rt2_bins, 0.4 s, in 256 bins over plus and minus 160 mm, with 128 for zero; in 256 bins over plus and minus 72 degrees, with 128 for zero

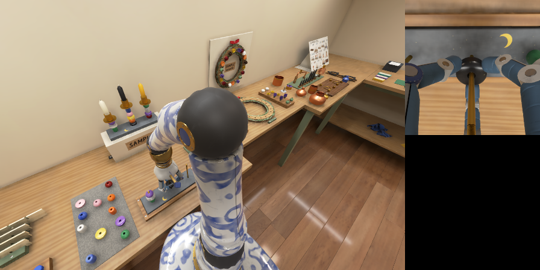R 366 7 66, 0 0 -100, 50 87 0, 28, tips 0 -22 146, 17 10 146, -21 12 146. Base. Camera 6 101 682, 58 -43 -69, -60 -80 0

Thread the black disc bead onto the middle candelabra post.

0 128 128 120 128 128 128 232 128 127 129 130 129 130 126 129 130 128 128 128
